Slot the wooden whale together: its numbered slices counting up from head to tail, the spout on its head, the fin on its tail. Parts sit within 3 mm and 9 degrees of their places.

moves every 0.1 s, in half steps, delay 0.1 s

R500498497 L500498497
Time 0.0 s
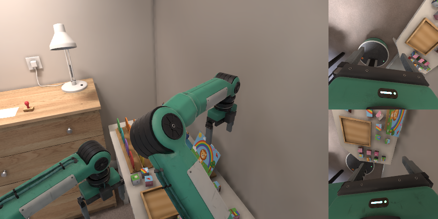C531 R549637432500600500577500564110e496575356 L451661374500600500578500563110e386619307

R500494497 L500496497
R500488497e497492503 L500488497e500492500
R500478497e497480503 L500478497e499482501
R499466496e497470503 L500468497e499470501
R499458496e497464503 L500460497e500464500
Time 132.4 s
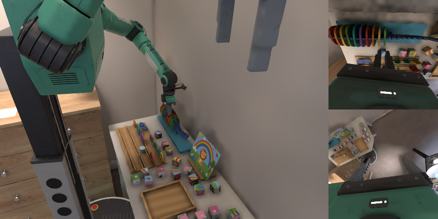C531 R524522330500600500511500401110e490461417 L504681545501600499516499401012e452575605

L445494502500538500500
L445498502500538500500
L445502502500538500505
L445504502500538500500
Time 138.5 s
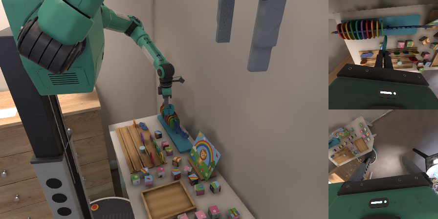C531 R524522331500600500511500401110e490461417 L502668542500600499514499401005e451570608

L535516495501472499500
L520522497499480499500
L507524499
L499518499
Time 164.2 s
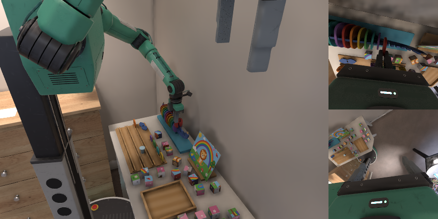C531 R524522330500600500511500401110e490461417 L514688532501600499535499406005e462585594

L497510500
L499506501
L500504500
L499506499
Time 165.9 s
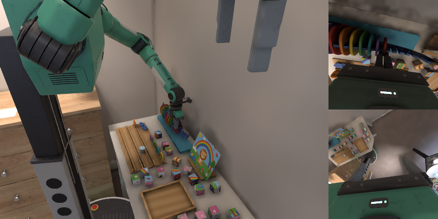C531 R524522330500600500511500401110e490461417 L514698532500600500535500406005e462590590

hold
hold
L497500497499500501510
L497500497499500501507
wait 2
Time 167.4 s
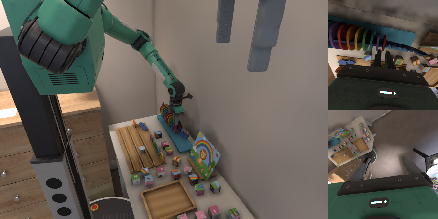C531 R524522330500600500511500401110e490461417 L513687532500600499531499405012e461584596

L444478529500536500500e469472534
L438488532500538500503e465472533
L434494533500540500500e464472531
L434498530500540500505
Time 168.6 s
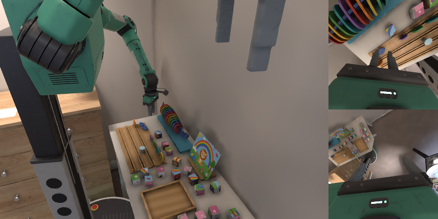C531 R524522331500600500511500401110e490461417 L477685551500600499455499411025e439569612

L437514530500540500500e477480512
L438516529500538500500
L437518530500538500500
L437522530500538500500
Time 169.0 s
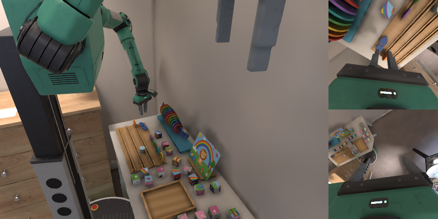C531 R524522331500600500511500401110e490461417 L464689558500600499431499427025e433565614

L441526529500538500500
L445530527500538500500
L454532522500534500500
L466534517500528500500
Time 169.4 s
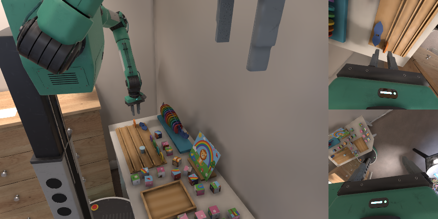C531 R524522331500600500511500401110e490461416 L452694565500600499414499449025e428564615

L480530509500520500500
L493522501501510499500
L497510497501504499500
hold
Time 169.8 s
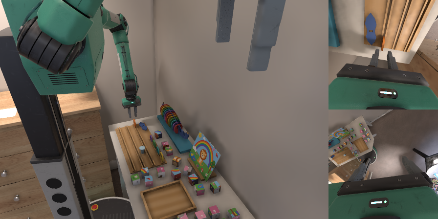C531 R524522331500600500511500401110e490461416 L447701567500600499407500463025e429567614

L499498499
hold
L499500499
L500506500
L503514500
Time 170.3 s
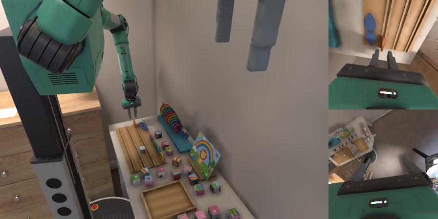C531 R524522331500600500511500401110e490461417 L447702567500600499407500464025e429568614

L504522501
L503528503
L500524500
L499516499
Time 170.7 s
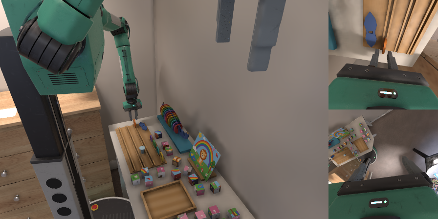C531 R524522331500600500511500401110e490461417 L448707568500600499407500464025e431571613

L499508499
hold
hold
L500498497500500500475
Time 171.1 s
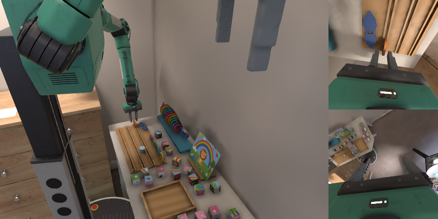C531 R524522331500600500511500401110e490461417 L448709568500600499407500464025e432573612

hold
L499498499
hold
L497496497
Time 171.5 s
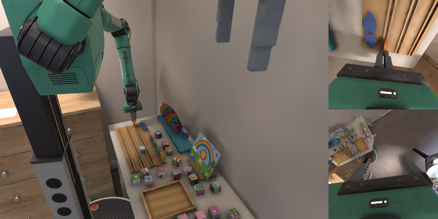C531 R524522331500600500511500401110e490461417 L448709568500600499407500464005e432573612

L497486497
L499472499500498500500e501480507
L503460497500490500500
L508450491500480500500
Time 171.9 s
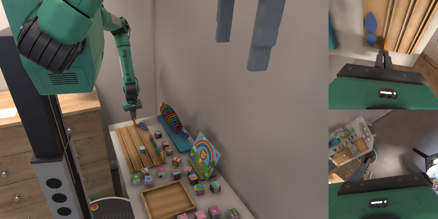C531 R524522331500600500511500401110e490461417 L448705568500600499407500462005e431571613

L518444484500470500500
L531440480500464500500
L544444473500462500500
L549450467500462500500
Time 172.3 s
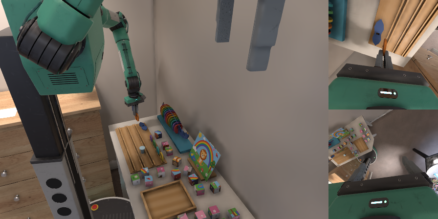C531 R524522331500600500511500401110e490461417 L453693565500600499418500443005e428564615

L555456464500462500500
L558462464500462500500
L559468463500462500500
L560470461500462500500
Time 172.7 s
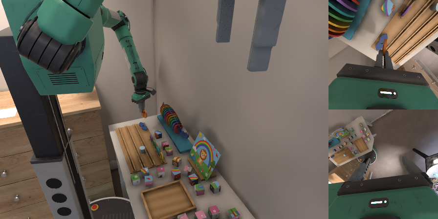C531 R524522331500600500511500401110e490461417 L465685558500600499437499422005e431564615

L560472461500462500500
L560476461500464500500e545514485
L563478461500464500500
L565480460500462500500
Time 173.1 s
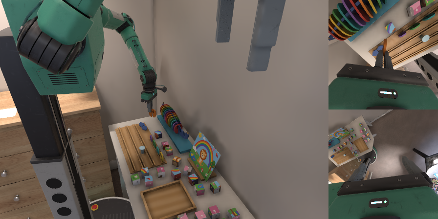C531 R524522331500600500511500401110e490461417 L478680550500600499460499408005e438567613

L563482461500462500500
L563486461501462499500
L565488460501462499500
L565488460500462500500
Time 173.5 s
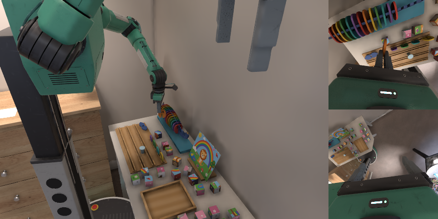C531 R524522331500600500511500401110e490461417 L492677542500600499487499401005e447571609

L565490460500462500500
L565494460500462500500
L563500461501464499500e551524463
L559504463501466499500e549522461
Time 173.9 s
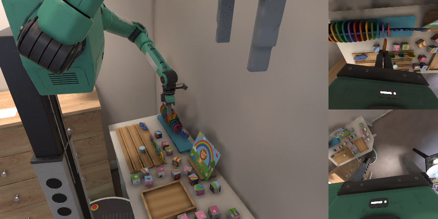C531 R524522330500600500511500401110e490461417 L506675533500600499515499401005e456577602

L549510470500470497500
L532518478499476499500
L514524489
L503524497500496500500
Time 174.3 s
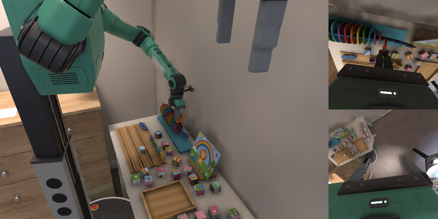C531 R524522330500600500511500401110e490461417 L515678528500600499535499406005e464581596

L499514499
L497504500
hold
hold
hold
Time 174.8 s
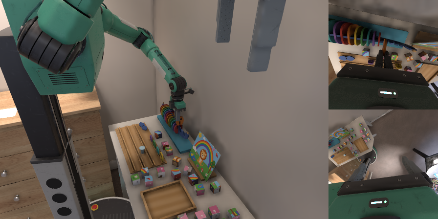C531 R524522330500600500511500401110e490461417 L516681528500600499535499406005e464583594

hold
hold
L497500500
hold
L497498500
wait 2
L499506499
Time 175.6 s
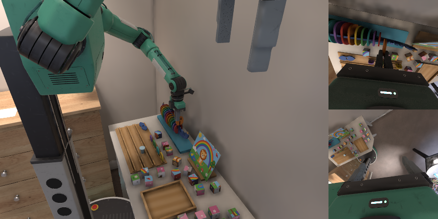C531 R524522330500600500511500401110e490461417 L515681528500600499535499406005e464583594

L499516499
L499528499
L499534499
L499534499
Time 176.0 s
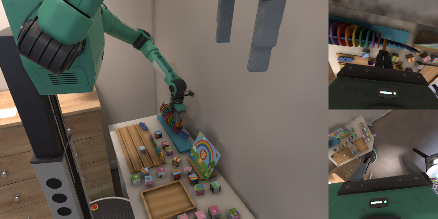C531 R524522330500600500511500401110e490461417 L516687528500600499535499406005e464586592

L496530499
L497524500
L497516500
L499510501
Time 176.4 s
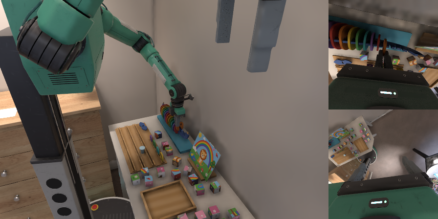C531 R524522330500600500511500401110e490461417 L516691528501600499535499406005e464588591

L499506501
L499504499
L499504499
L499504499
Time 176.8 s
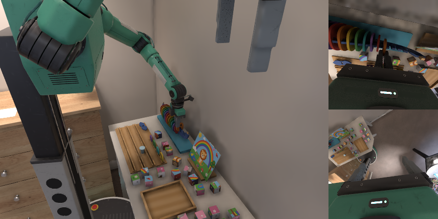C531 R524522330500600500511500401110e490461417 L516692528500600499535499406005e464589590

hold
hold
hold
L499510499
L497518500e508506491
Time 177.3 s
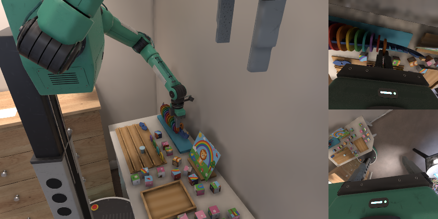C531 R524522330500600500511500401110e490461417 L516693528500600499535499406005e464589590

L497524500
L497526500
L497522500
L497516500
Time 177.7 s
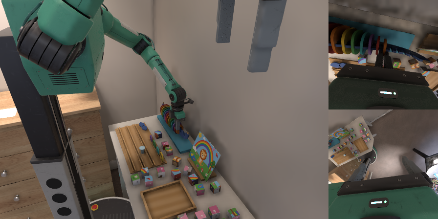C531 R524522330500600500511500401110e490461417 L516697528500600499535499406005e465591588

hold
L497504500
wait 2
L497502500
L499502499500500500510
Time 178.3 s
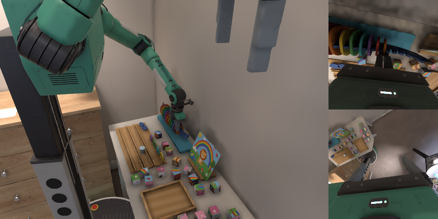C531 R524522330500600500511500401110e490461417 L516698528501600499535499406005e465591588

L499500499500500500507
hold
hold
hold
L499486499
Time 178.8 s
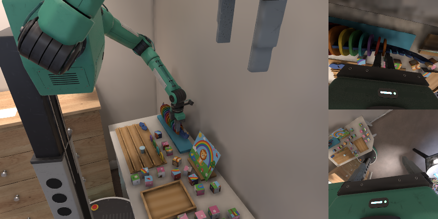C531 R524522330500600500511500401110e490461417 L516699528500600499535499406012e465592588

L499470499
L499452499500502500500
L496442496500506500500
L491448489500518500500
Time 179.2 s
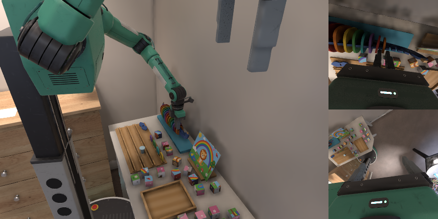C531 R524522330500600500511500401110e490461417 L516693527501600499535499406012e465589590

L486462478500530500500e514480503
L480478469501536501500e518486496
L477484463500538500503e518494490
L474492461500540500500
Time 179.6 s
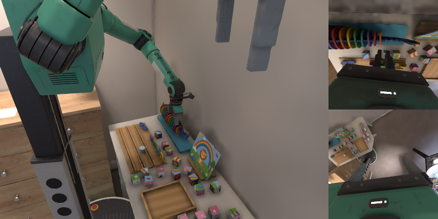C531 R524522330500600500511500401110e490461417 L513685524501600499517499401012e466585591

L474496461500540500500
L474500461500538500500
L476502462500538500505
L474506461500538500500
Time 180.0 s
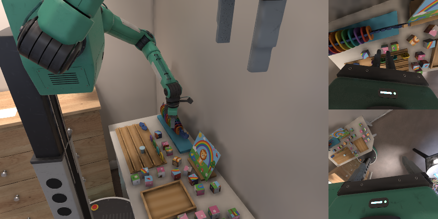C531 R524522330500600500511500401110e490461417 L508684516500600499488499401015e469585589

L474506461500538500500
L474510463500538500500e524506476
L476510462500538500505
L476512462500538500500
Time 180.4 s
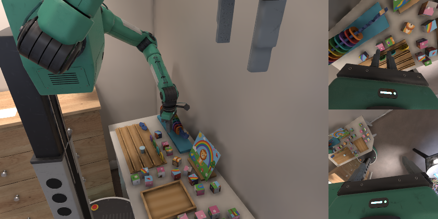C531 R524522330500600500511500401110e490461417 L503686508501600499461499408020e473587585

L476512462500538500500
L476516465500538500500
L476518465500538500500
L477520466500538500500
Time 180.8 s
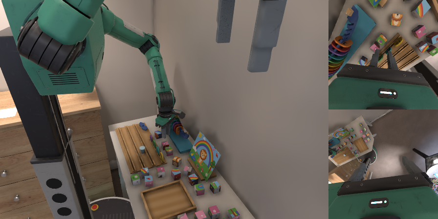C531 R524522330500600500511500401110e490461417 L499689500500600499437500422025e477589579

L478522468500538500500
L481528470500538500500e524508464
L481530473500538500500
L486530480500536500500
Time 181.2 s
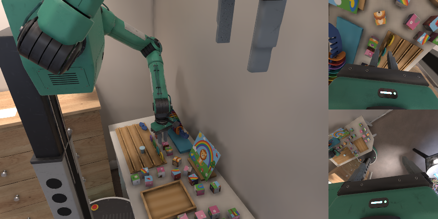C531 R524522330500600500511500401110e490461417 L494694493500600499418500443025e480592573

L490530487500530500500
L494526494500520500500
L496518496500512500500
L499508501
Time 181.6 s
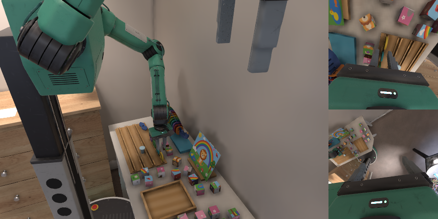C531 R524522330500600500511500401110e490461417 L492701490500600499407500463025e483594567

L499502501
hold
hold
L496506499
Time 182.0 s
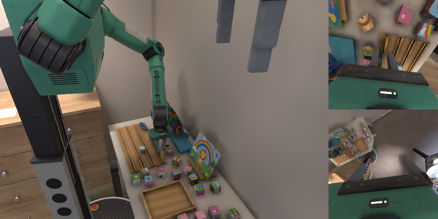C531 R524522330500600500511500401110e490461417 L492702490500600499407500464025e483594567

L494516497
L493526496
L496528496
L497524497
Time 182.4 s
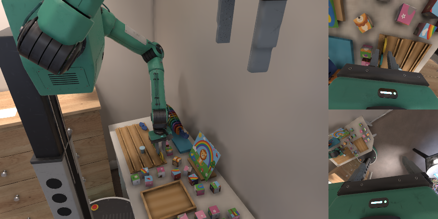C531 R524522330500600500511500401110e490461417 L492706489500600499407500464025e482596565

L497518500
L497510500
hold
hold
